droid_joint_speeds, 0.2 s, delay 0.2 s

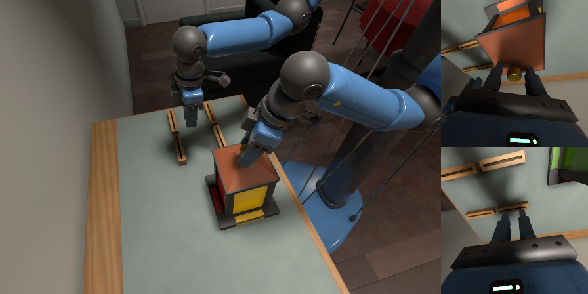R joints -21 28 72 -2 -95 19, 589 -31 160, 9 0 -100, -3 100 0, 22. L joints -3 2 117 7 -101 -20, 490 164 219, 30 -14 -94, 43 90 0, 48. Torso joints 845. Base. Camera 632 480 661, -16 -61 -78, -97 25 0

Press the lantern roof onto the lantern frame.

[0.00, -0.01, 0.02, 0.00, -0.01, 0.00, 0.77, 0.09, -0.05, 0.53, 0.12, -0.31, 0.02, 0.49, 0.000, 0.000, 0.000, 0.00]
